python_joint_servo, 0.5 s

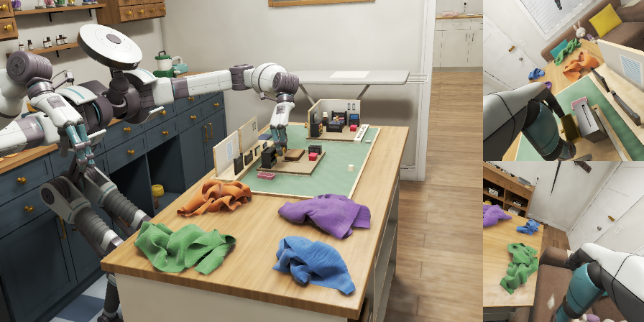R joints 133 99 -61 117 -97 92 -145, 524 -605 300, 1 1 -100, 93 -36 1, 119, tips 21 -14 152, 30 130 154, 6 130 155. L joints 130 49 -88 95 111 -60 -38, 791 137 100, 9 0 -100, -19 98 -1, 39, tips 21 -14 153, 22 -90 155, 9 -56 79. Torso joints 280. Base. Camera 1431 -1428 670, -43 83 -34, 90 44 -7
right.servo_j([2.314, 1.736, -1.060, 2.035, -1.698, 1.608, -2.523])
right.gripper.move(0.119)
right.move_thumb(0.021, -0.014, 0.152)
right.move_index(0.030, 0.130, 0.154)
right.move_middle(0.006, 0.130, 0.155)
left.servo_j([2.262, 0.852, -1.539, 1.659, 1.932, -1.053, -0.671])
left.gripper.move(0.039)
left.move_thumb(0.021, -0.014, 0.153)
left.move_index(0.022, -0.090, 0.155)
left.move_middle(0.009, -0.056, 0.079)
torso.move(0.280)
base.move(0.000, 0.000, 0.000)

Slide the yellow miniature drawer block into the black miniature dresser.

left.servo_j([2.228, 0.851, -1.539, 1.661, 1.911, -1.029, -0.679])
left.gripper.move(0.023)
left.move_thumb(0.022, -0.038, 0.150)
left.move_index(0.025, -0.068, 0.150)
left.move_middle(0.009, -0.055, 0.080)
